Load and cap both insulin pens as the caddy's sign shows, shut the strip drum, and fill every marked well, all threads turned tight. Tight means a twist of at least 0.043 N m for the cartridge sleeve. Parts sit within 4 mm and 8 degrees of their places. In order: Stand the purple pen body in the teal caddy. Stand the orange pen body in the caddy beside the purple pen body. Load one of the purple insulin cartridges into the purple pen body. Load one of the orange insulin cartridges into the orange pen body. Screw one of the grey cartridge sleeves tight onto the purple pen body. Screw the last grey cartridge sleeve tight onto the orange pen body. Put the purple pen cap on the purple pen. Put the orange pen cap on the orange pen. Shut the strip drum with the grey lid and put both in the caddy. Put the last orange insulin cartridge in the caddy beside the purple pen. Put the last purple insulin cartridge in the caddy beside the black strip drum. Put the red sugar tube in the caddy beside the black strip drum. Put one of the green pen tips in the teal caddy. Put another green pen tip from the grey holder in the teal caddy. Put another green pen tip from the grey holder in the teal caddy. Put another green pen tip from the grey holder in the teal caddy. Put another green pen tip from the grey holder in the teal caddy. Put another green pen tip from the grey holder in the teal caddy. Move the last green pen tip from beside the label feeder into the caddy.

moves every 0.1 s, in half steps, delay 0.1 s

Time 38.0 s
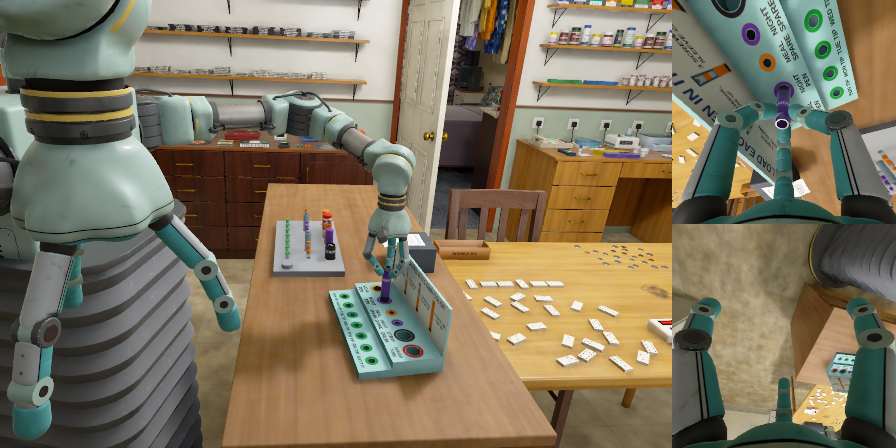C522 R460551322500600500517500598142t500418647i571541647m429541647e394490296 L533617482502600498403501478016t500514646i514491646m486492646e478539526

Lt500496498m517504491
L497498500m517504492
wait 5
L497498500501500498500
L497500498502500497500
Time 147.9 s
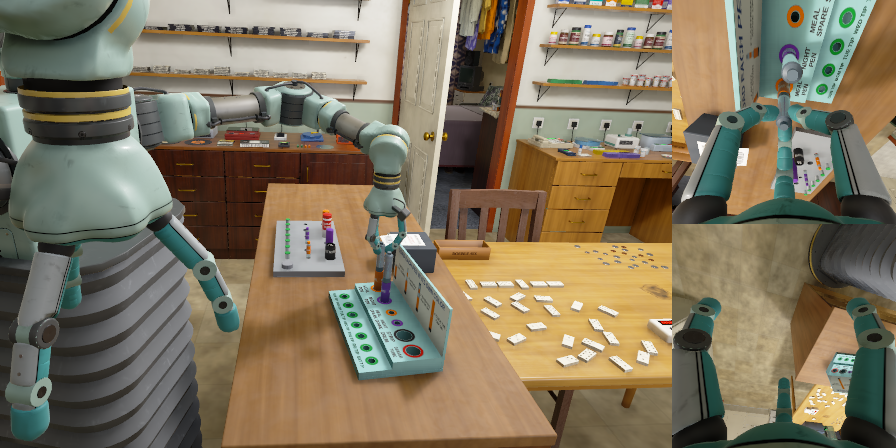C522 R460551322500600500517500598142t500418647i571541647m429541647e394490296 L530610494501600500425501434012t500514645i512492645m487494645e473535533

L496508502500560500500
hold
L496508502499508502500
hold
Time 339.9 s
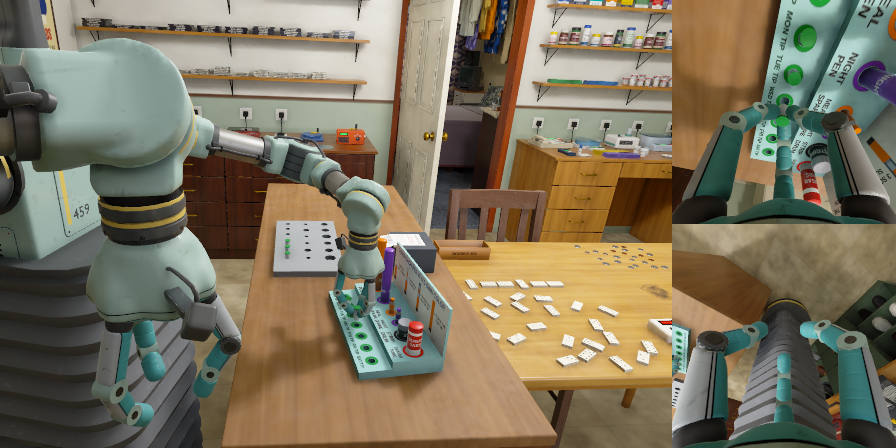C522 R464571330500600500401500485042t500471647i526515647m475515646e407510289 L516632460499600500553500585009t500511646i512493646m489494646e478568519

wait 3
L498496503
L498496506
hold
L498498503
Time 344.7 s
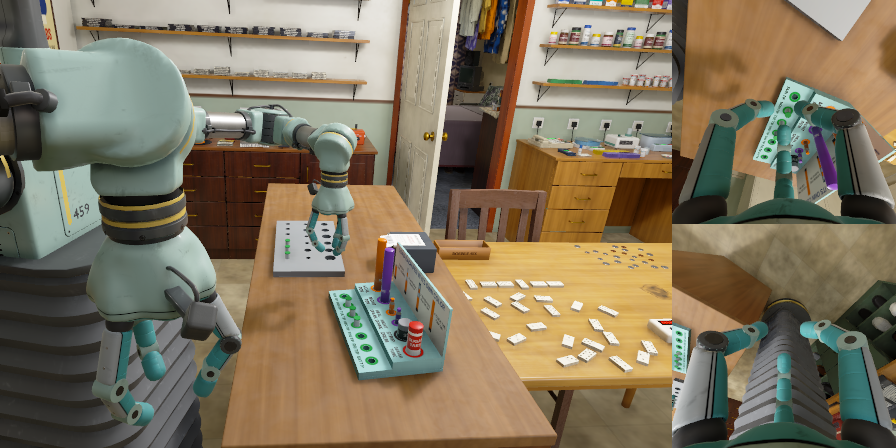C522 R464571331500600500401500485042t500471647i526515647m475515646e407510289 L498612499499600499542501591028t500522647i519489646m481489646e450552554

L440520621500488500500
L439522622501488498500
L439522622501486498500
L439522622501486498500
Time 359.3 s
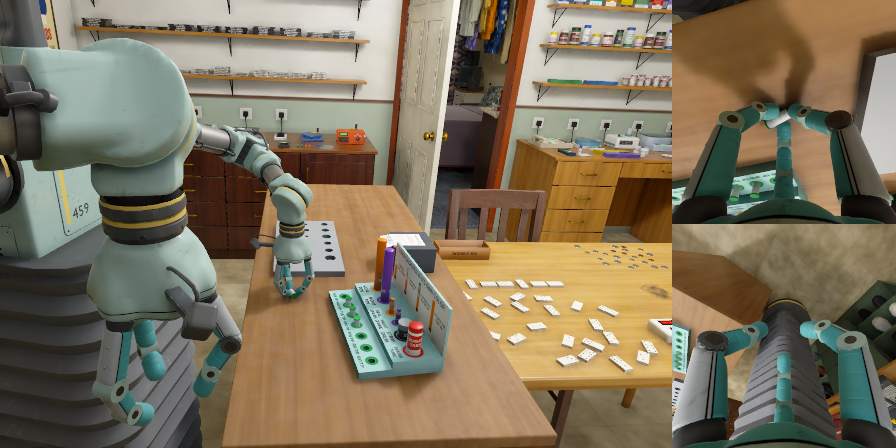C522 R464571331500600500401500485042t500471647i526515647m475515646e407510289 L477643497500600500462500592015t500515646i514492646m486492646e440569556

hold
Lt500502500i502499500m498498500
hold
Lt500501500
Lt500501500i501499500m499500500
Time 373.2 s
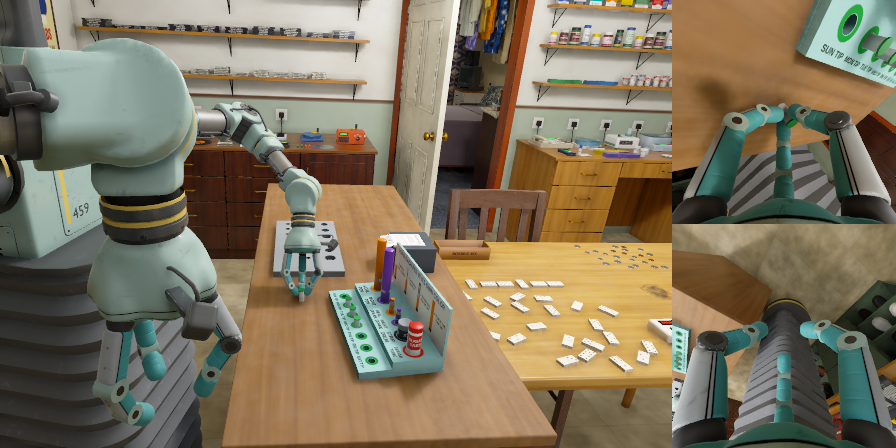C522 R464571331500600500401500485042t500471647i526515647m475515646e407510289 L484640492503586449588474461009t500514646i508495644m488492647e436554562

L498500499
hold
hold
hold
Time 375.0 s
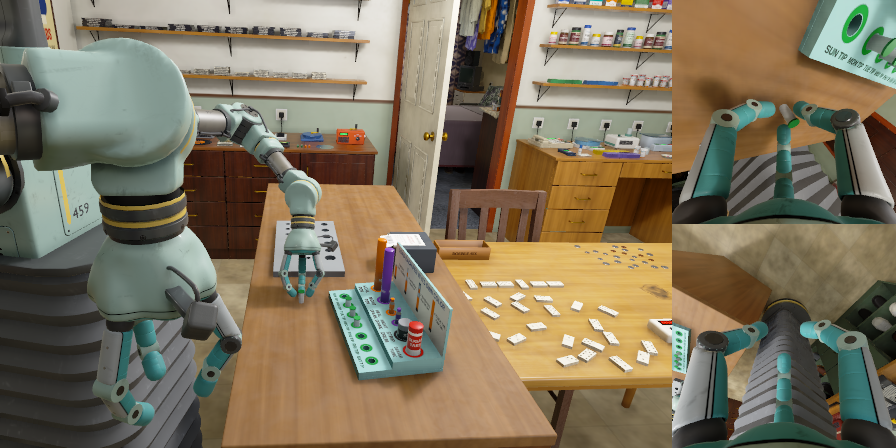C522 R464571331500600500401500485042t500471647i526515647m475515646e407510289 L484640491503587451588475461029t500523647i519489646m481489647e436554561

L499496492526500503500
L499494489534500502500
L500494487540500501500
L498494486544500502500
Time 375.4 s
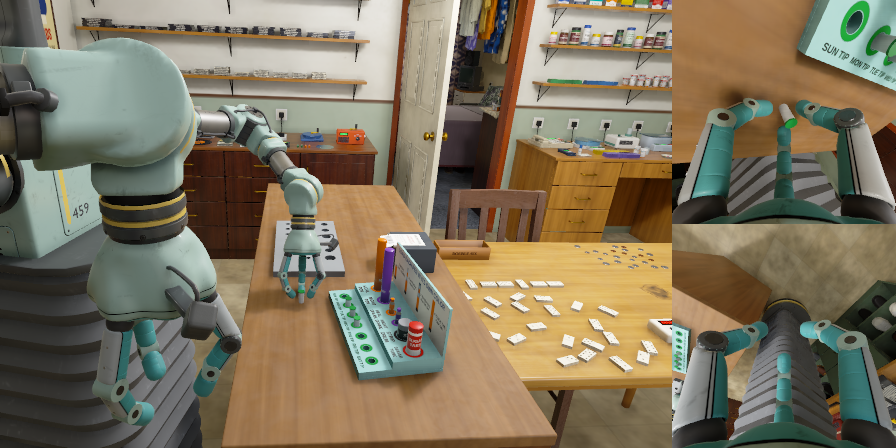C522 R464571331500600500401500485042t500471647i526515647m475515646e407510289 L484640490502595467589484457031t500524647i520488646m479488647e442555559

L498494486544500502500
L499494489540500501500
L499494492534500502500
L499494494527500501500
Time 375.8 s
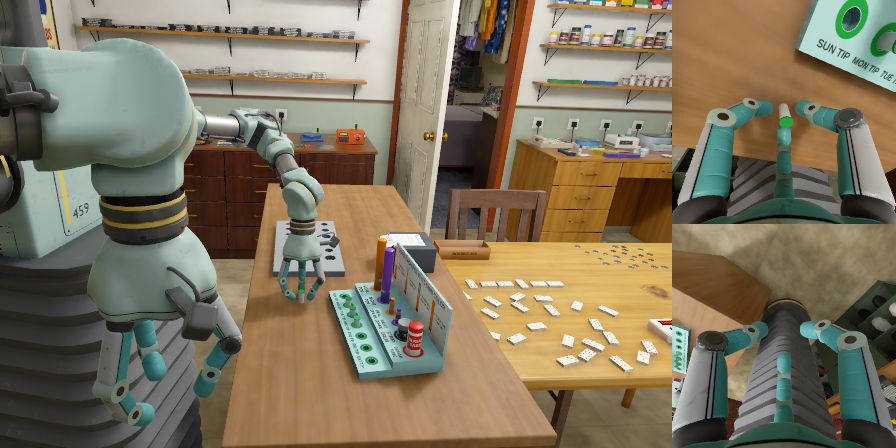C522 R464571330500600500401500485042t500471647i526515647m475515646e407510289 L484640489501600491589495454032t500524647i521488646m479488647e451557552

L499496494520500501500
L498496496
hold
hold
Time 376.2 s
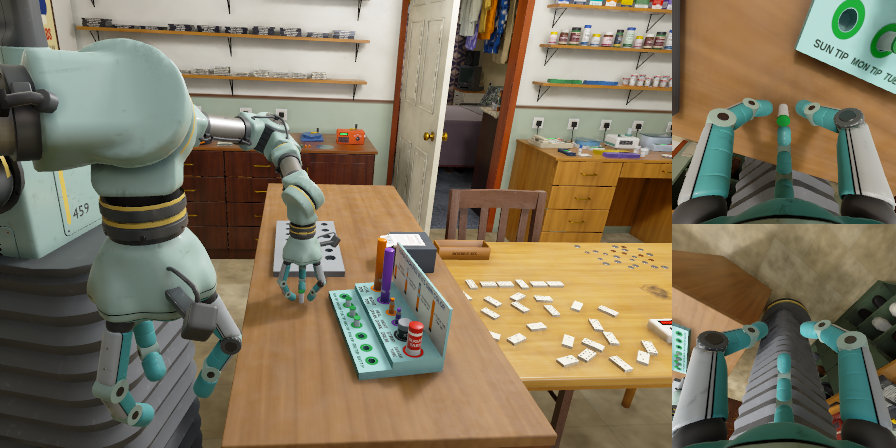C522 R464571330500600500401500485042t500471647i526515647m475515646e407510289 L484639488500600500589500454032t500524647i521488646m479488647e456558549

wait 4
L499498502t500492500i493504500m508504500
L498498503502500501500t500488500i490505500m511506500
Lt500489500i490506500
Lt500497499i496502499m505503498
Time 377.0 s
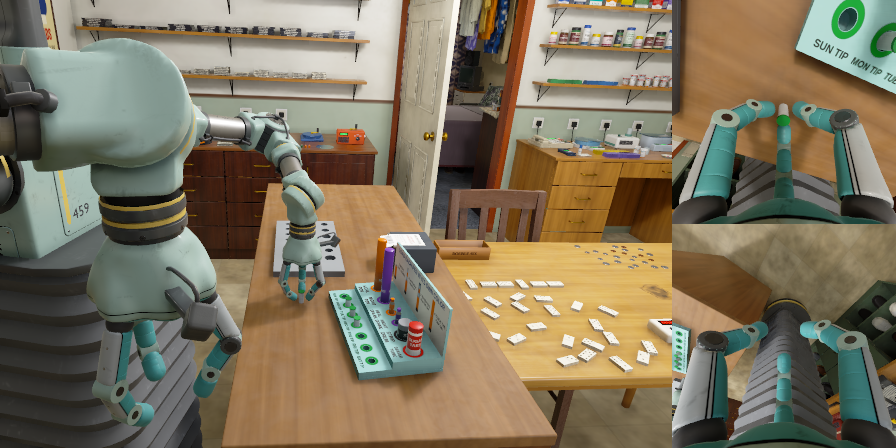C522 R464571330500600500401500485042t500471647i526515647m475515646e407510289 L484639489500600500589500454016t500515647i514492647m486492647e456557549

Lt500497500i498501500m502501500
Lt500496498i497502498m504503498
Lt500493497i492504496m508505496
Li491505496m509505495
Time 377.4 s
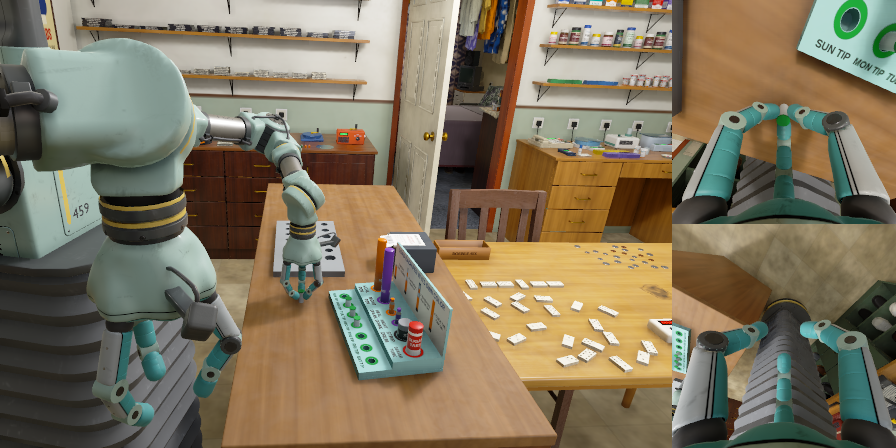C522 R464571330500600500401500485042t500471647i526515647m475515646e407510289 L484639489500600500589501454010t500512647i512493646m489494647e456557549

Li492505496
L498496499
L500484497
L502470494500502500500i492504496
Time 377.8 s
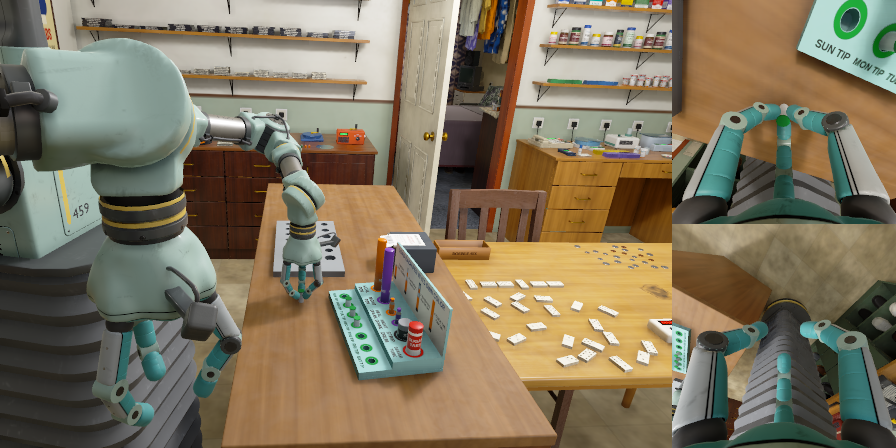C522 R464571330500600500401500485042t500471647i526515647m475515646e407510289 L484639489500600500589501454009t500512646i511494646m489494646e456557549

L511454486500506500500e517478491
L523446475500512500500e529472482
L536440457500520500500
L550440443500528500500
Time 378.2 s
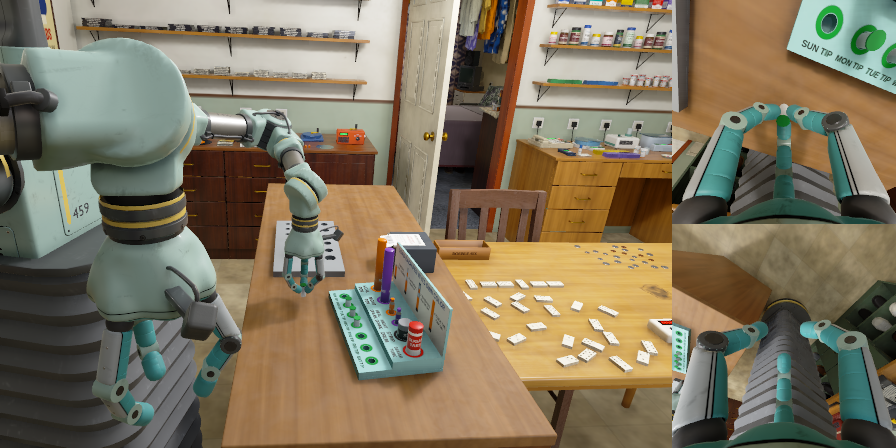C522 R464571331500600500401500485042t500471647i526515647m475515646e407510289 L487632486500600500587500450009t500512646i511494646m489494646e460553546

L564450426500534500500
L576462414500538500500
L582476407500542500500
L583488405500544500500
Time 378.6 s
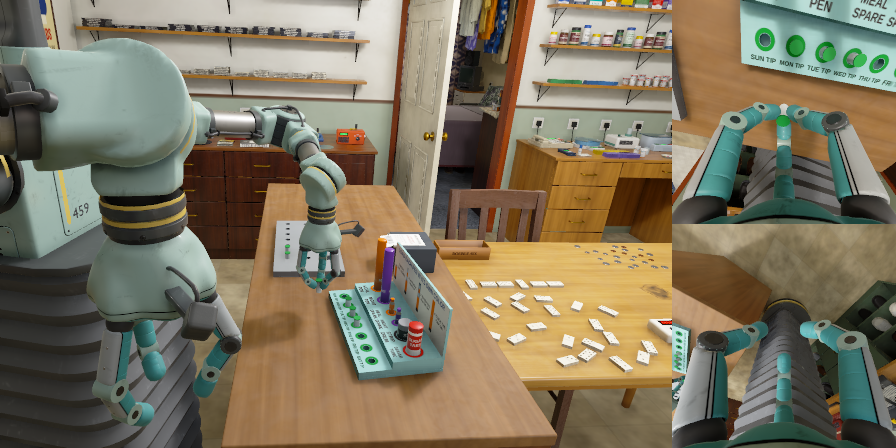C522 R464571330500600500401500485042t500471647i526515647m475515646e407510289 L498624473499600500575501434009t500512646i511494646m489494646e473550534

L578504411498542499500
L570518418498538499500
L559528432498532499500
L546532445498526499500
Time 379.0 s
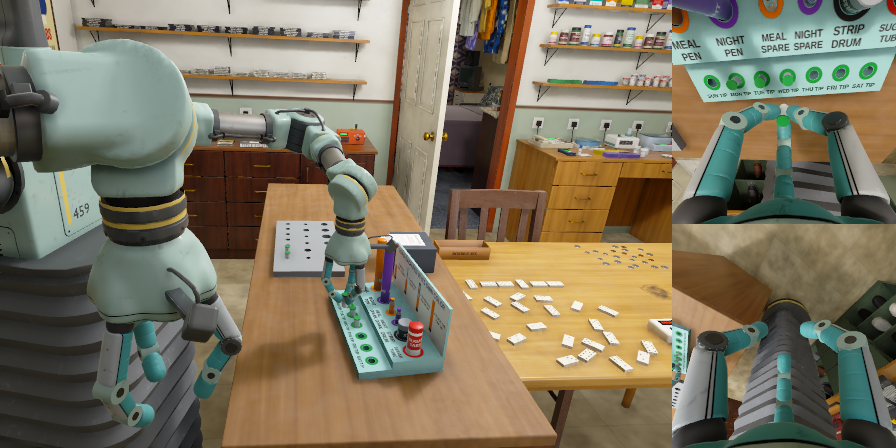C522 R464571330500600500401500485042t500471647i526515647m475515646e407510289 L512625458499600500557501418009t500512646i511494646m489494646e483551517

L531532464498518499500
L520530478500512497500
L509520492
hold
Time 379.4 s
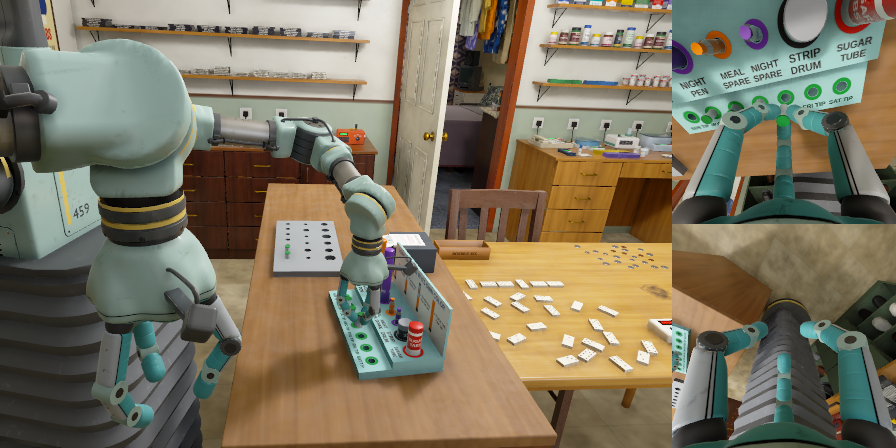C522 R464571330500600500401500485042t500471647i526515647m475515646e407510289 L518631451499600500547500412009t500512646i511494646m489494646e485554510

L499502502500500500500
hold
hold
hold
hold
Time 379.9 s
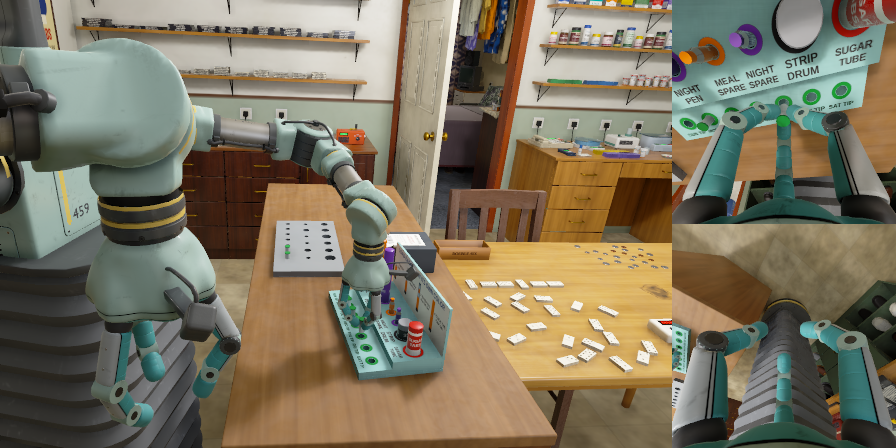C522 R464571330500600500401500485042t500471647i526515647m475515646e407510289 L518632451500600500547501412009t500512646i511494646m489494646e485554510

hold
hold
L498496503
hold
L499496504
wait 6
L496500502501500498500
L496504499502500497500
L496510499505500497500
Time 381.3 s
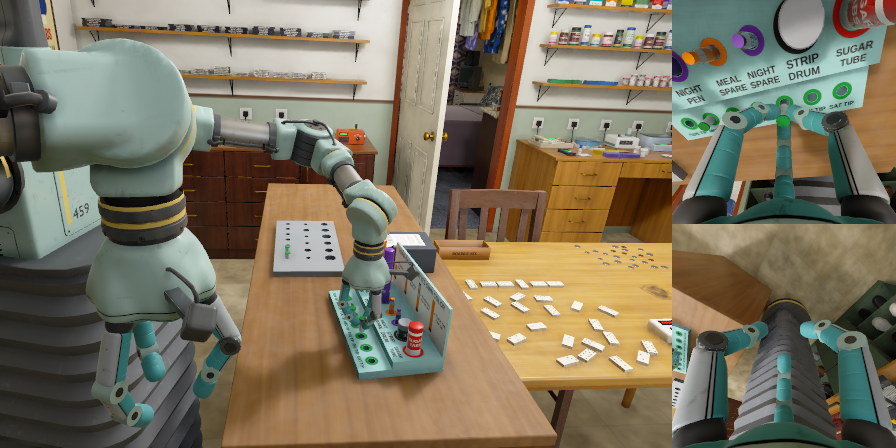C522 R464571330500600500401500485042t500471647i526515647m475515646e407510289 L518632451500600501547501412009t500512646i511494646m489494646e485554510

L497512498i491504495
L496512499
L497512500501500498500
L498512503
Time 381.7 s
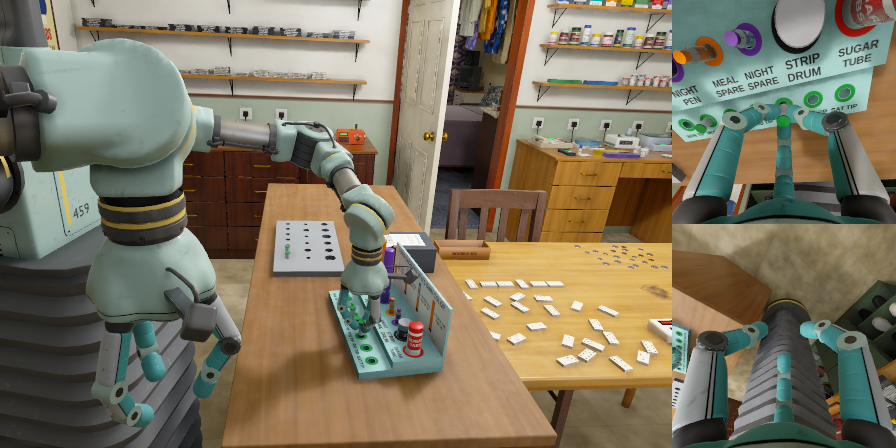C522 R464571330500600500401500485042t500471647i526515647m475515646e407510289 L518635450501600503547502412009t500512646i511493646m489494646e486555509

L498512503
L498512503
L499512502
L499508502
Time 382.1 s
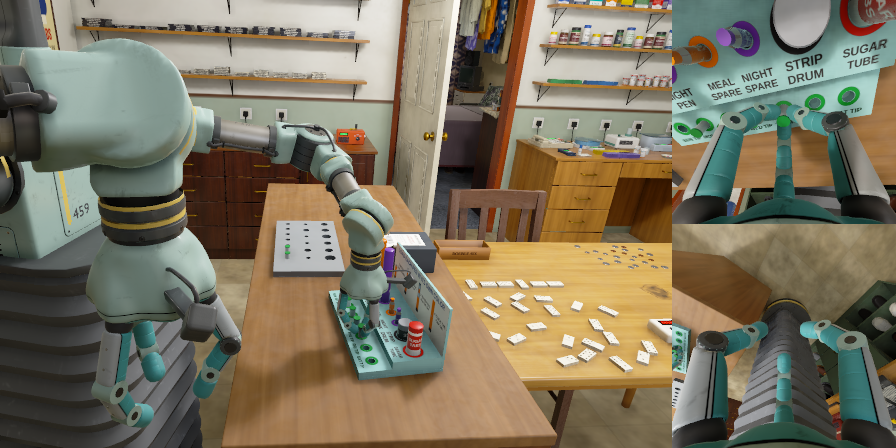C522 R464571330500600500401500485042t500471647i526515647m475515646e407510289 L518637451502600503547502412009t500512646i511493646m489494646e485557508

hold
hold
hold
L496498502500502500500t500497499i495502498m505502498
Lt500499500i499500500m501500500
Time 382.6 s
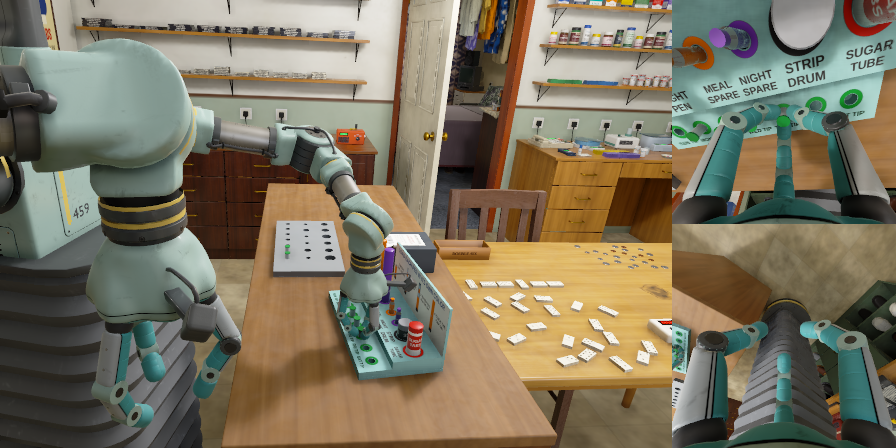C522 R464571330500600500401500485042t500471647i526515647m475515646e407510289 L518638451502600503547502412009t500512646i511493646m489494647e485557508

Lt500501500i501499500m499499500
Lt500503500i502499500m498499500
L499494502t500504499i503498499m497498499
L499488502t500505500i504498500m495497500
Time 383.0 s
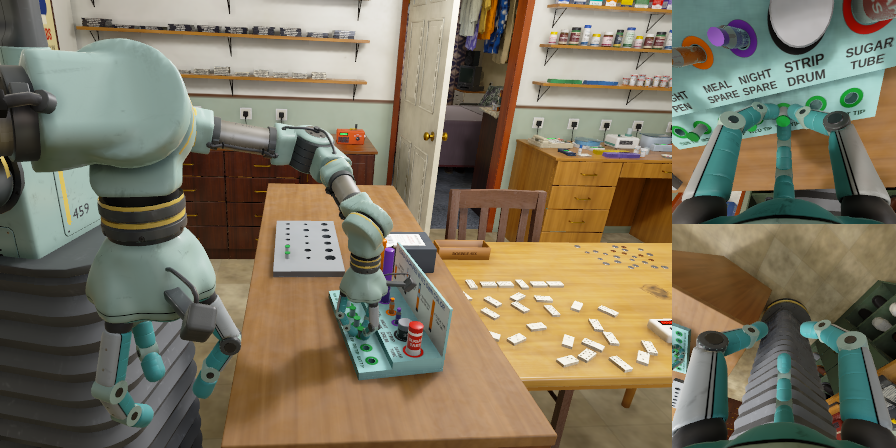C522 R464571330500600500401500485042t500471647i526515647m475515646e407510289 L518638451502600503546502411014t500515646i513492646m487493647e485557508

L499474502t500504500
L498460503t500504500i504498500m496498500
L495442509t500504500i503498500m497498500
L491428518
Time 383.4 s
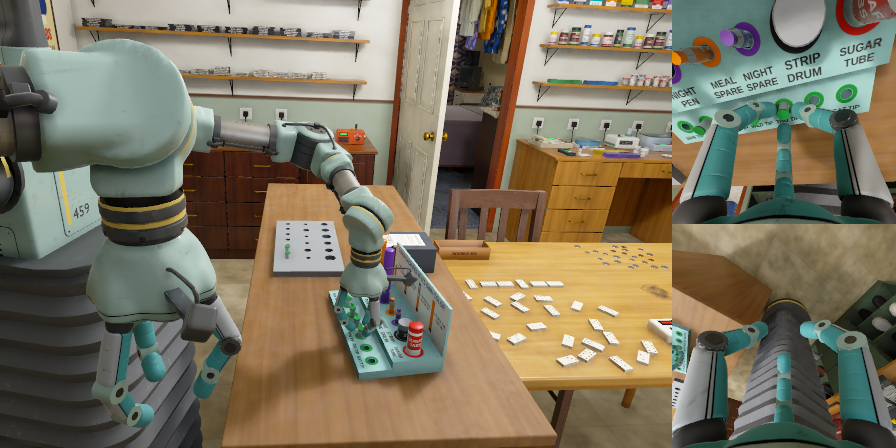C522 R464571330500600500401500485042t500471647i526515647m475515646e407510289 L518632451502600503546502411024t500520646i517490646m482490647e486554509

L481418533500498500500
L472418552499494502500
L462430574499492502500
L454448594499490502500
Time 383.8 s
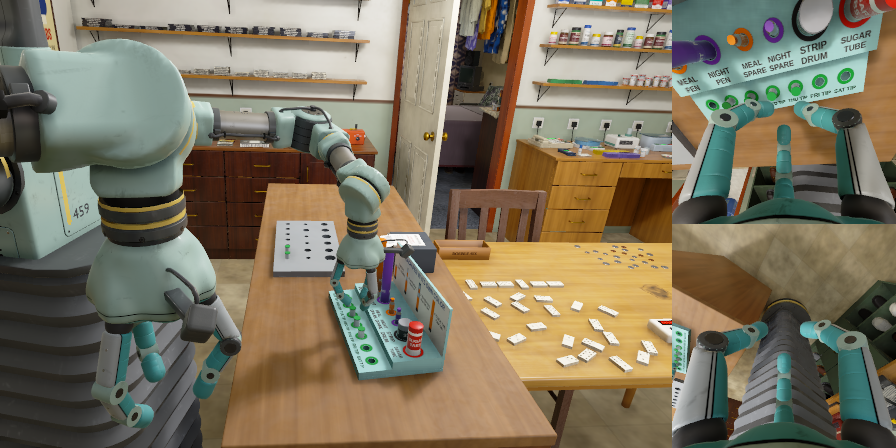C522 R464571330500600500401500485042t500471647i526515647m475515646e407510289 L514619458501600503548502413027t500522646i518489646m481489647e482545519

L446470610500490500500
L440488621499488502500
L436500625499486502500
L438504627499486502500
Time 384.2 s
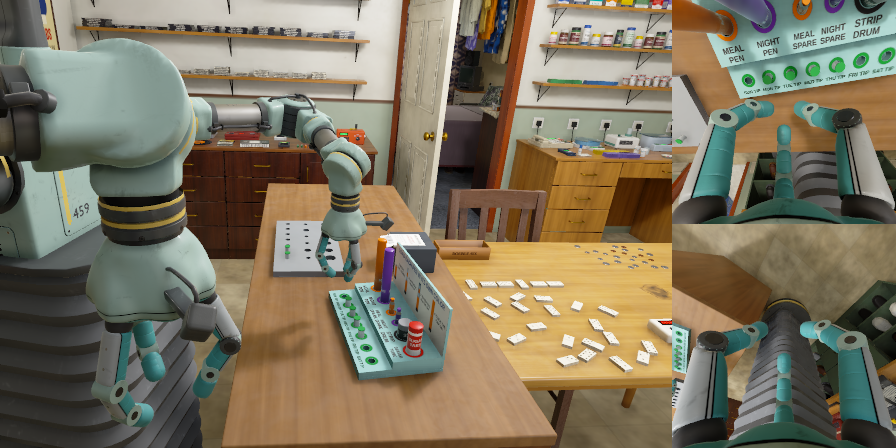C522 R464571330500600500401500485042t500471647i526515647m475515646e407510289 L505616478501600502554501416027t500522646i519489646m481489647e470543537

L436508625500486500500
L436510625500488500500
L436512625499488502500
L437514624499488502500
